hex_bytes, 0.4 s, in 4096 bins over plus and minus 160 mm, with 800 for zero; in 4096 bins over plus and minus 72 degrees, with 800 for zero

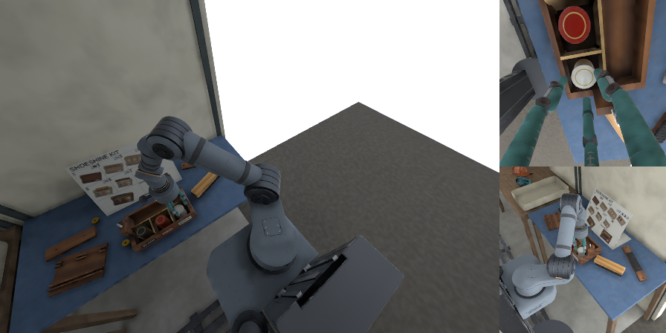R -352 772 345, 0 100 0, -93 0 36, 58. Base. Camera 879, 0 79 61, 100 0 0

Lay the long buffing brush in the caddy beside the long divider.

6604E97EC8017FC50B3CA800800800
